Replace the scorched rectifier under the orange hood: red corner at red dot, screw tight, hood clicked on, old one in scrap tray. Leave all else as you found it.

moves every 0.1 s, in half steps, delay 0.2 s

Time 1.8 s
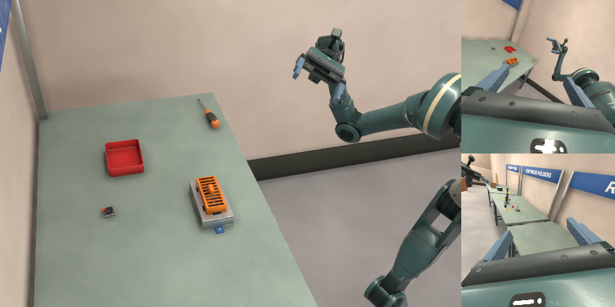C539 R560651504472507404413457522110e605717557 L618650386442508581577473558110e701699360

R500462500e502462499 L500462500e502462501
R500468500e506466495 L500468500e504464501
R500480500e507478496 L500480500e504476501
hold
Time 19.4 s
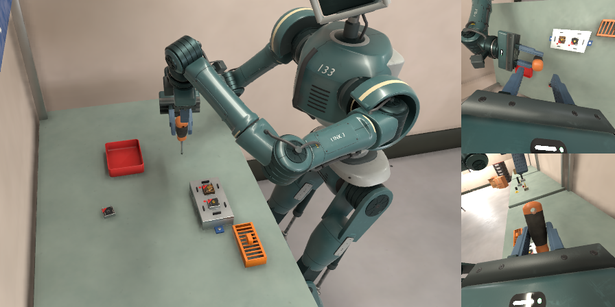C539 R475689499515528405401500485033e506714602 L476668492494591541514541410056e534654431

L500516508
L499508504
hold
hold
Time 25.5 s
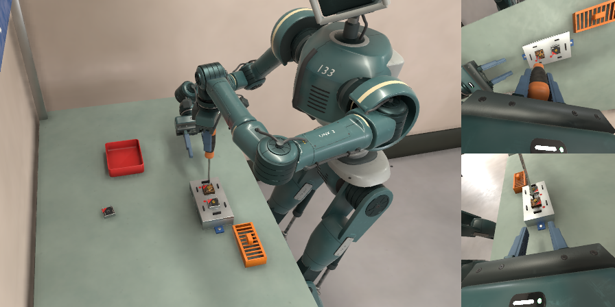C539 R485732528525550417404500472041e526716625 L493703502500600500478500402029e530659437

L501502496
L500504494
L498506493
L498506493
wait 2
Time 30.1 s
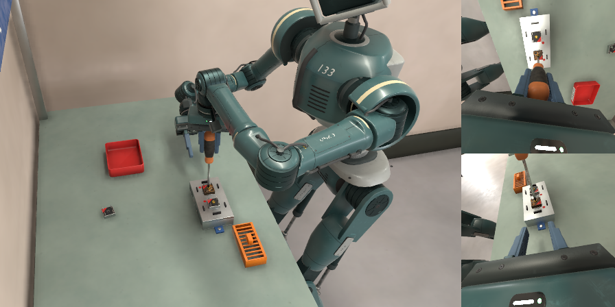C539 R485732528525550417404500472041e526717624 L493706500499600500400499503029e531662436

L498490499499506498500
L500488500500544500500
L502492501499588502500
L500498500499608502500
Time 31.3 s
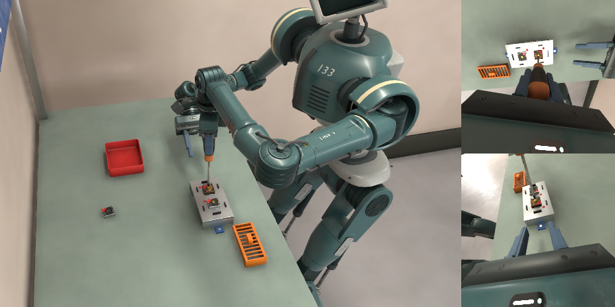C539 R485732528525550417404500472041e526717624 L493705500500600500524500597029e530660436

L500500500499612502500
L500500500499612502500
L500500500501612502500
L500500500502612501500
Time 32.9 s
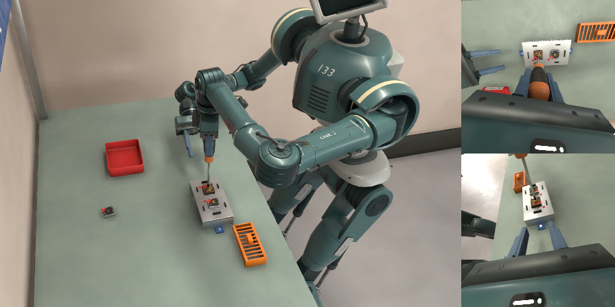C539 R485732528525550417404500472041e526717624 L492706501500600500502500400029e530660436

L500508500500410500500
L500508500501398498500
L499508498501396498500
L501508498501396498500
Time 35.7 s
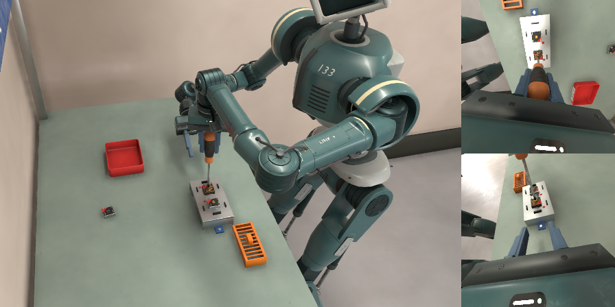C539 R485732528525550417404500472041e526717624 L493706501500600500400500503029e530664436

L500490500500506500500e498480501
L500488500500544500500e498470499
L500494500500586500500
L500500500500608500500
L500500500499612502500
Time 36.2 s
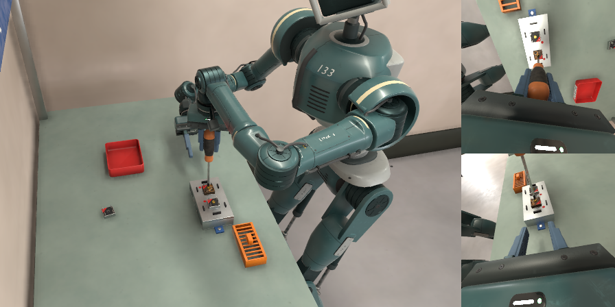C539 R485732528525550417404500472041e526717624 L493705500500600500403500525029e530660436

L500498500501612502500
L500500500501612502500
L500500500500612500500
L500500500499612502500
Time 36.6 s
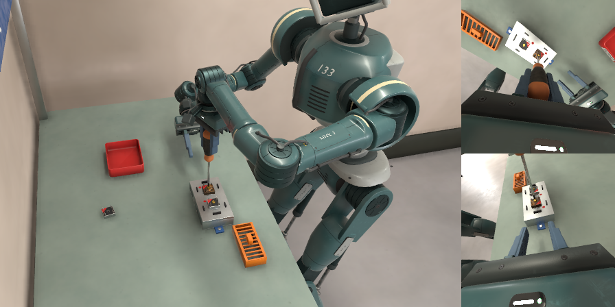C539 R485732528525550417404500472041e526717624 L493705500500600500453500588029e530660436

L500500500499612502500
L500500500499612502500
L500500500500612500500
L500498500502612501500
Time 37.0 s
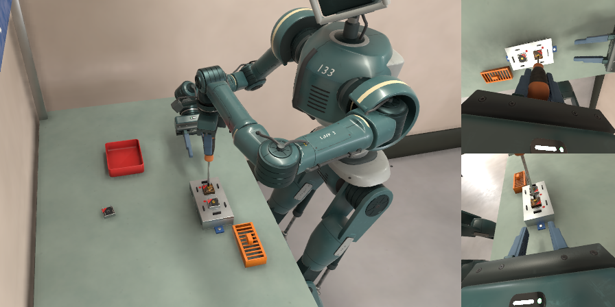C539 R485732528525550417404500472041e526717624 L493705500500600499543501590029e530660436

L500498500502612501500
L500500500499610502500
L500500500499612502500
L500500500500612500500
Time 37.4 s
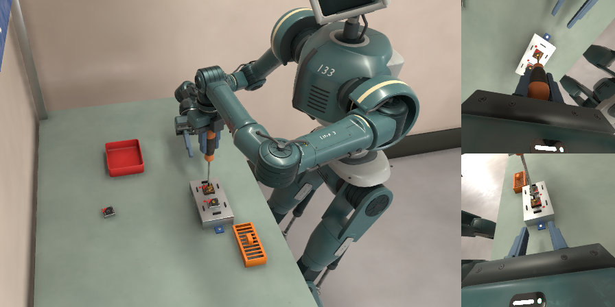C539 R485732528525550417404500472041e526717624 L493705500500600500595500530029e530659436

L500500500500612500500
L500500500501612502500
L500498500501612502500
L500498500500612500500
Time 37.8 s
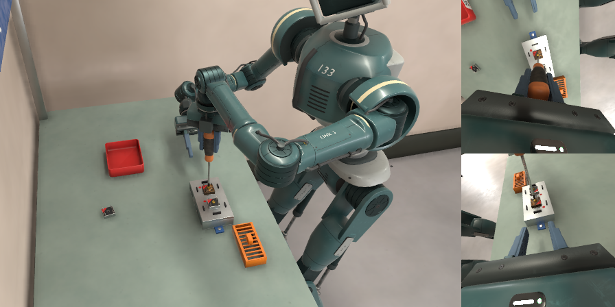C539 R485732528525550417404500472041e526717624 L493705501500600500586500450029e530659436

L500500500500612500500
L500502500499606502500
L500504500499582502500
L500508500500550500500
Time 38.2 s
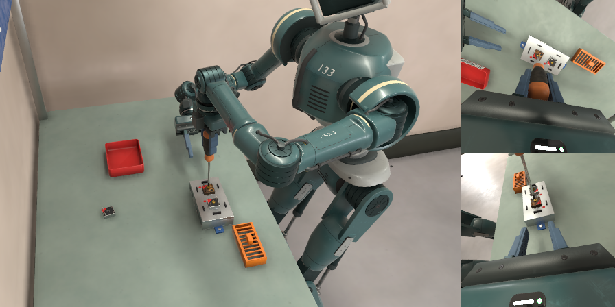C539 R485732528525550417404500472041e526717624 L493705500500600500523500403029e530659436

L500512500500510500500
L500512500500472500500
L500510500501432498500
L500510500501404498500
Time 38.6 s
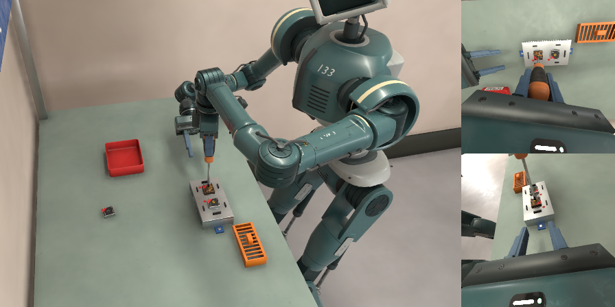C539 R485732528525550417404500472041e526717624 L493706501500600500511500401029e531660436

L500510500501390498500
L500510500501386498500
L500510500501386498500
L500510500501386498500
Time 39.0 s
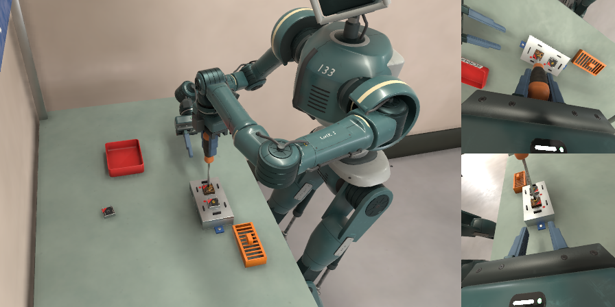C539 R485732528525550417404500472041e526717624 L492706501500600500568500427029e530660436

L500510500501386498500
L500508500501386498500
L500508500501384498500
L502508501501384498500
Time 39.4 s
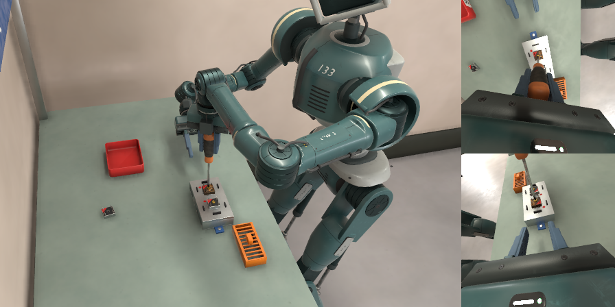C539 R485732528525550417404500472041e526717624 L492706500500600500599500512029e530661436

L502508501499386498500
L500508500501386498500
L500508500501386498500
L500508500501386498500
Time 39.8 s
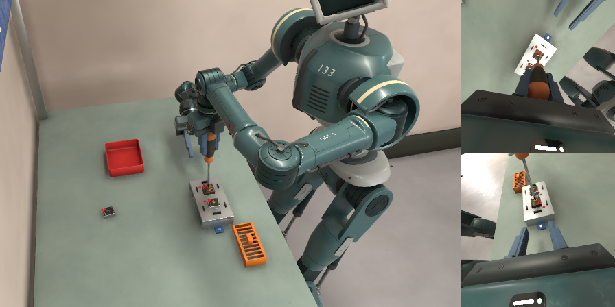C539 R485732528525550417404500472041e526717624 L492706501500600500566500575029e530661436

L502508501499386498500
L502508501499386498500
L500508500501386498500
L500508500501386498500
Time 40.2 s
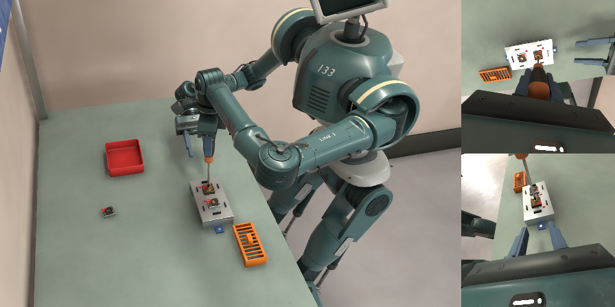C539 R485732528525550417404500472041e526717624 L493706501500600500489500599029e530662436

L500508500501386498500
L500508500499386498500
L500508500501384498500
L500508500501392498500
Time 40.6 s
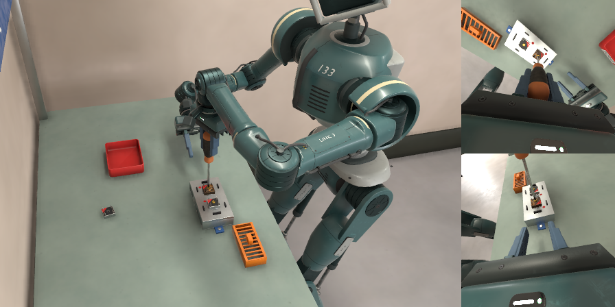C539 R485732528525550417404500472041e526717624 L493706501500600500414500551029e530662436

L500508500500432500500
L500508500500474500500
hold
hold
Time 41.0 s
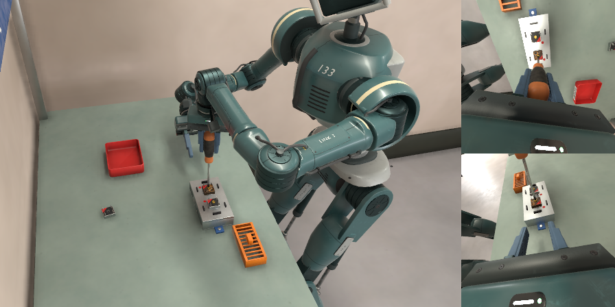C539 R485732528525550417404500472041e526717624 L493706501500600500400500503029e530663436

L500498500
L500490500500506500500
L500488500500544500500
L500494500500586500500
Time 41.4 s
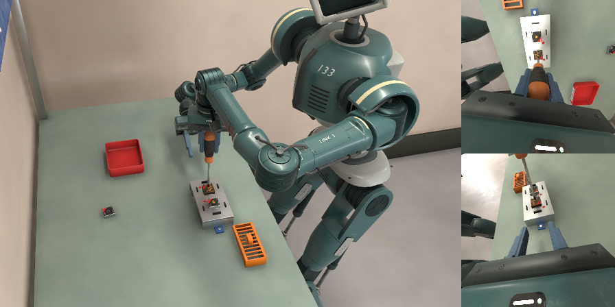C539 R485732528525550417404500472041e526717624 L493705500500600500400500504029e530663436

L500498500499608502500
L500500500499612502500
L500500500499612502500
L500500500502612501500
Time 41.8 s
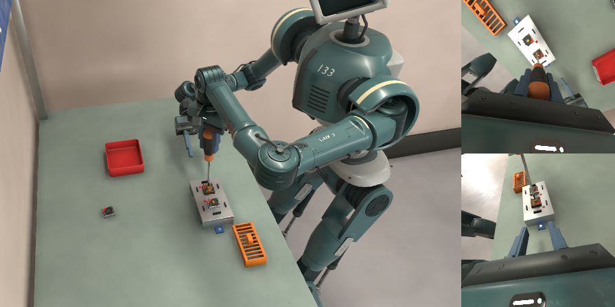C539 R485732528525550417404500472041e526717624 L493704500500600500428500569029e530662436

L500500500502612501500
L500500500499612502500
L500498500499612502500
L500498500499612502500
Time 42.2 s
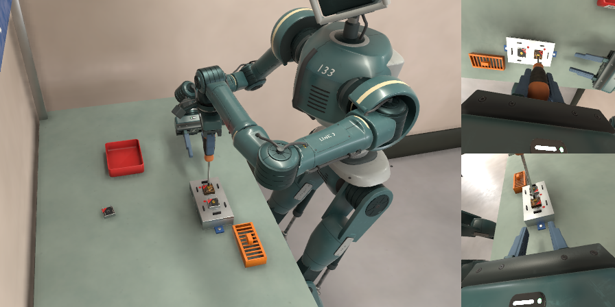C539 R485732528525550417404500472041e526717624 L493705500500600500502500600029e530661436

L500500500502612501500
L500500500502612501500
L500500500500610500500
L500500500499612502500
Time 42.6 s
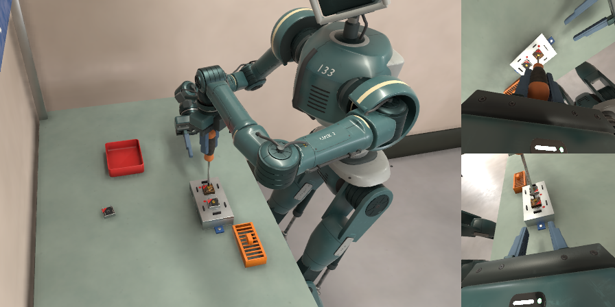C539 R485732528525550417404500472041e526717624 L492704500500600500575500566029e530661436

L500500500499612502500
L500500500501612502500
L500500500502612501500
L500500500500612500500
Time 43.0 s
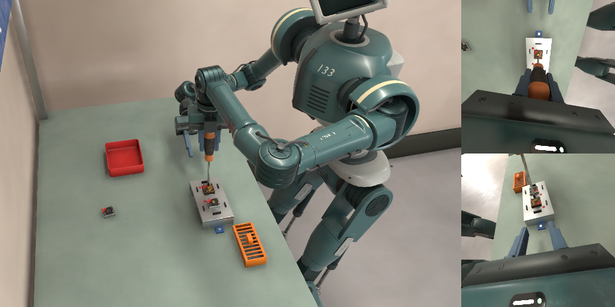C539 R485732528525550417404500472041e526717624 L492704500499600500599501489029e530660436

L500500500499612502500
L500500500499612502500
L500500500499612502500
L500500500500608500500
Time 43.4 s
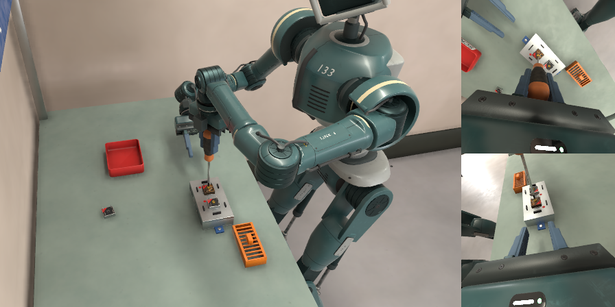C539 R485732528525550417404500472041e526717624 L493705500500600500559500419029e531660436

L500504500500582500500
L500508500500550500500
L500512500500510500500
L500512500500472500500
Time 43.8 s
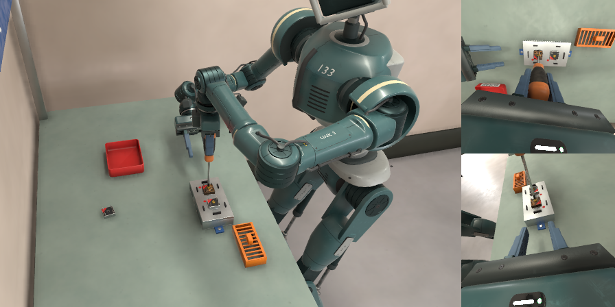C539 R485732528525550417404500472041e526717624 L492706500500600500503500400029e530660436

L500508500500432500500
L500508500501404498500
L500508500501390498500
L500508500499386498500
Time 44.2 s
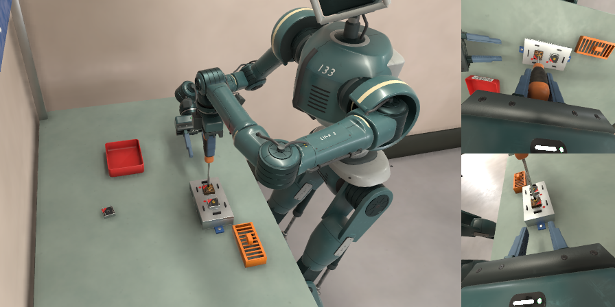C539 R485732528525550417404500472041e526717624 L492706500500600500544500410029e531661436

L500508500499386498500
L501508498501386498500
L501508498500386500500
L501508498500386500500
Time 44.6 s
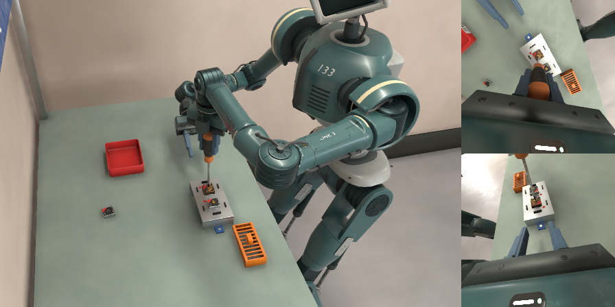C539 R485732528525550417404500472041e526717624 L492706500500600500596500471029e530661436

L500508500499386498500
L500508500499384498500
L500508500499386498500
L501508498501386498500
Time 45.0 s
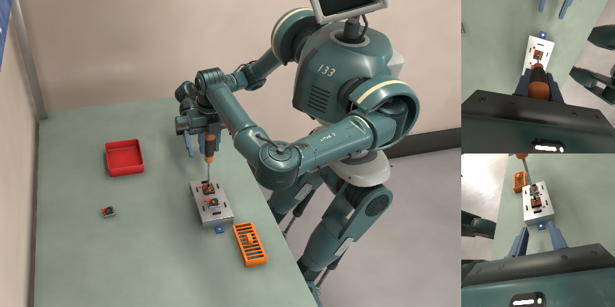C539 R485732528525550417404500472041e526717624 L492706501500600500586500551029e530662436

L501508498501386498500
L500508500499386498500e499512504
L500508500499386498500e498518506
L500508500499384498500e499512504
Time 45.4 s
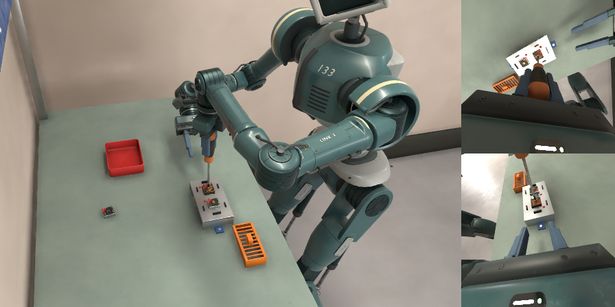C539 R485732528525550417404500472041e526717624 L492706500500600500520500598029e530663436

L500508500500386500500
L500508500500386500500
L500508500501386498500e501486496
L500508500499386498500e502482494
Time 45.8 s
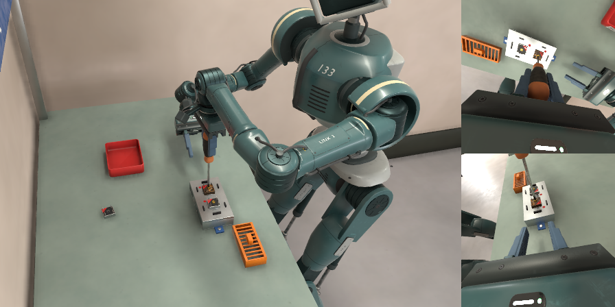C539 R485732528525550417404500472041e526717624 L493706501500600500433500574029e530664436

L500508500499386498500
L500508500499394498500
L500508500501432498500
L500508500500472500500
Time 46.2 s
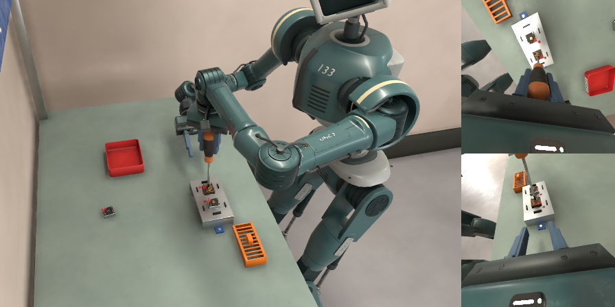C539 R485732528525550417404500472041e526717624 L492706501500600500400500507029e530662436

hold
hold
L500498500
L500488500500508500500
L500486500500546500500
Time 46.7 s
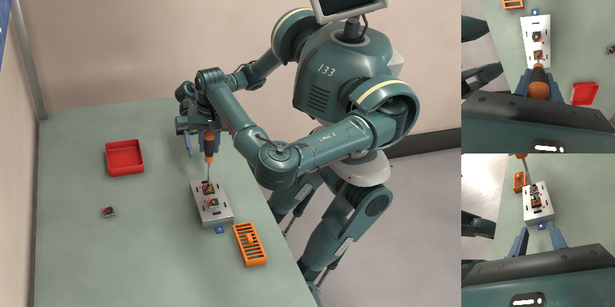C539 R485732528525550417404500472041e526717624 L493706501500600500400500502029e530662436

L500492500500586500500
L500500500499606502500
L500500500501612502500
L500500500502614501500
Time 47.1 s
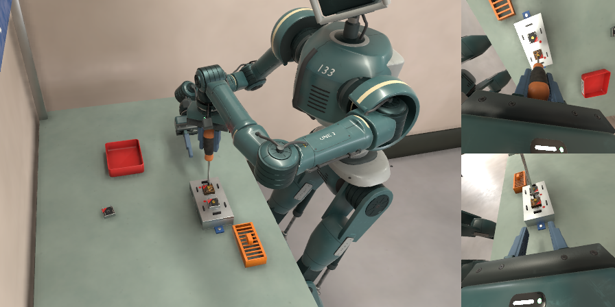C539 R485732528525550417404500472041e526717624 L493704501500600500410500543029e530661436

L500500500500612500500
L500500500499612502500
L500498500499612502500
L501500498501612502500
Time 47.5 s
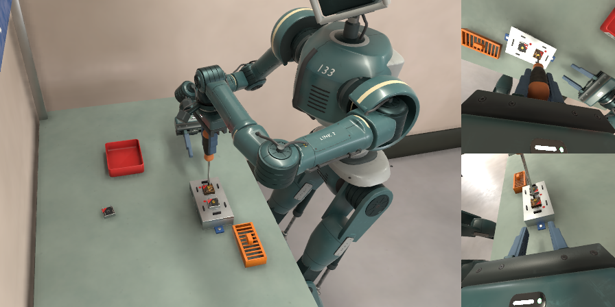C539 R485732528525550417404500472041e526717624 L492704501500600500471500596029e530660436

L500500500502612501500
L500500500500612500500
L500500500499612502500
L500500500501612502500
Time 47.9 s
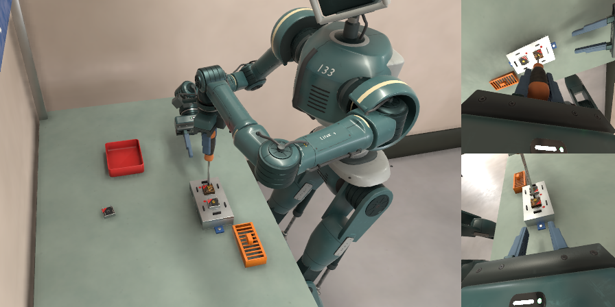C539 R485732528525550417404500472041e526717624 L493704500500600500560500580029e530660436

L500500500501612502500
L500500500499612502500
L500500500499612502500
L500498500500612500500
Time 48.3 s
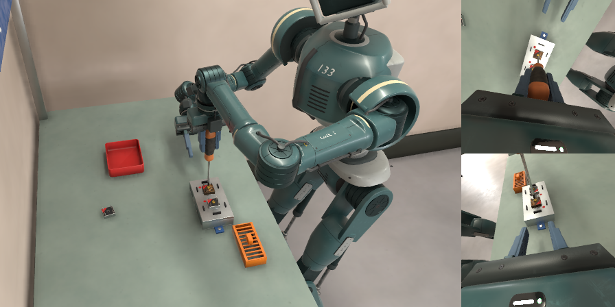C539 R485732528525550417404500472041e526717624 L493704500499600500600500510029e531660436

L500498500500612500500
L500500500499612502500
L500500500499612502500
L500500500500610500500
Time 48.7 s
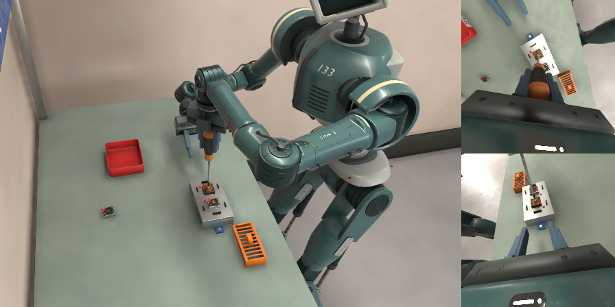C539 R485732528525550417404500472041e526717624 L493704500500600500574500433029e530659436

L500500500500606500500
L500504500500582500500
L500508500500550500500
L500512500500510500500
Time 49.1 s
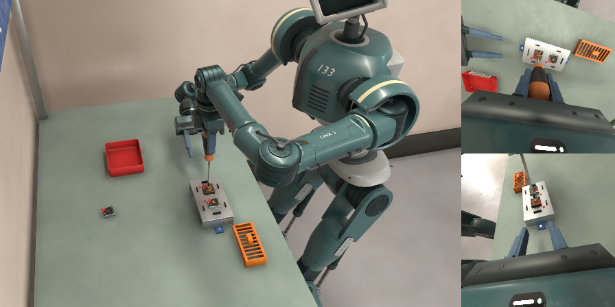C539 R485732528525550417404500472041e526717624 L493705500500600500510500401029e530659436

L500512500500474500500
L500508500500434500500
L500508500501402498500
L500508500501388498500
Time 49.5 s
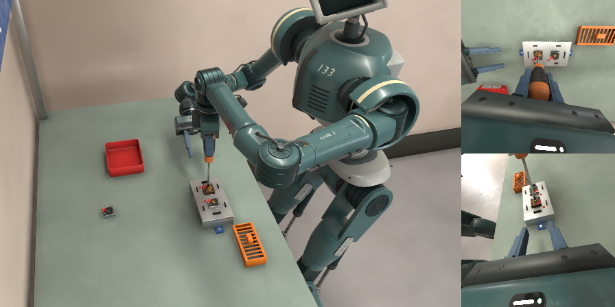C539 R485732528525550417404500472041e526717624 L493706501500600500525500403029e530660436

L500506500501386498500
L501506498501386498500
L501506498501386498500
L500506500498386499500
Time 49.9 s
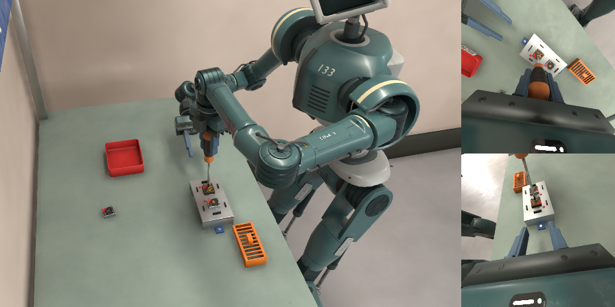C539 R485732528525550417404500472041e526717624 L492706500500600500588500452029e531661436

L500506500499386498500
L500506500501386498500
L501506498500386500500
L502506501498386499500
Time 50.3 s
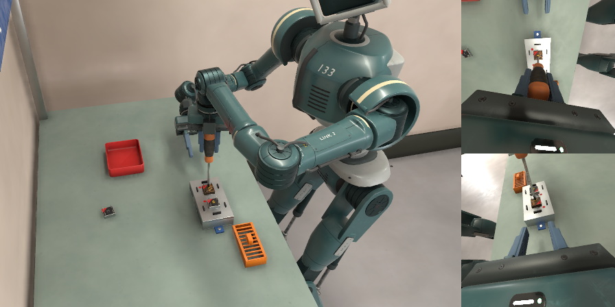C539 R485732528525550417404500472041e526717624 L492706500500600500595500533029e530661436

L500506500499386498500
L500506500501386498500
L501506498501386498500
L500506500501388498500
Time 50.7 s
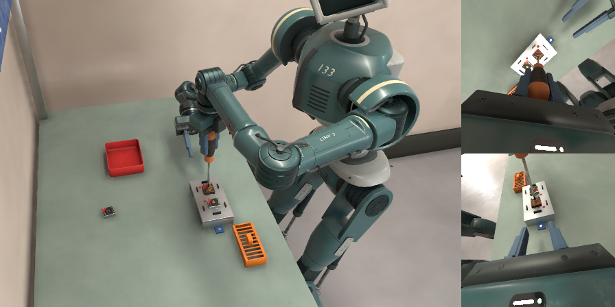C539 R485732528525550417404500472041e526717624 L492706501500600500549500587029e530662436

L500506500499386498500
L500506500499386498500
L500506500501386498500
L500506500501386498500
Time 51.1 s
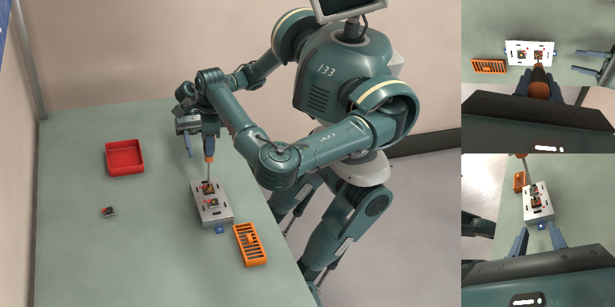C539 R485732528525550417404500472041e526717624 L493706501500600500469500595029e530662436

L500506500499386498500
L500506500499386498500
L500506500500394500500
L501506498500432500500
